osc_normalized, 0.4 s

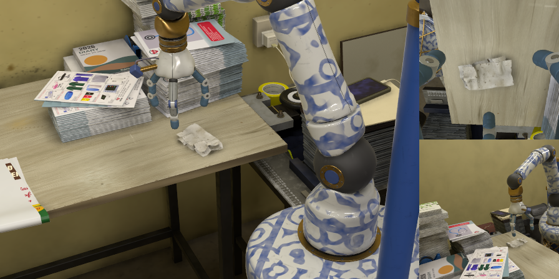R 472 -174 864, 0 1 -100, 31 -95 -1, 111, tips 0 -64 147, 55 32 147, -55 32 147. Camera -121 1049 1648, 33 -77 -54, -93 -37 -4

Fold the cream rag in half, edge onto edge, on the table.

[-0.087, 0.091, 0.156, 0.000, 0.000, 0.000, -0.90, 0.000, -0.076, 0.000, 0.074, 0.048, 0.001, -0.069, 0.043, 0.001]
